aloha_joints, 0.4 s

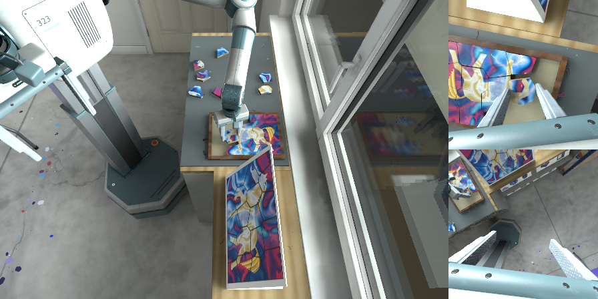R joints 130 50 -99 118 -57 98 -112, 459 -253 560, 0 0 -100, 0 -100 0, 128. L joints 77 37 -110 98 -106 64 31, 571 211 58, -1 0 -100, -58 -82 0, 61. Torso joints 934. Base. Camera 905 -302 1004, -29 40 -87, 81 58 0
[1.340, 0.646, -1.924, 1.704, -1.843, 1.118, 0.538, 0.47, 2.276, 0.875, -1.730, 2.054, -0.996, 1.706, -1.959, 1.00, 0.934, 0.000, 0.000, 0.000]

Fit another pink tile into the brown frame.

[1.333, 0.624, -1.926, 1.684, -1.844, 1.108, 0.479, 0.39, 2.276, 0.876, -1.730, 2.054, -0.996, 1.706, -1.960, 1.00, 0.934, 0.000, 0.000, 0.000]
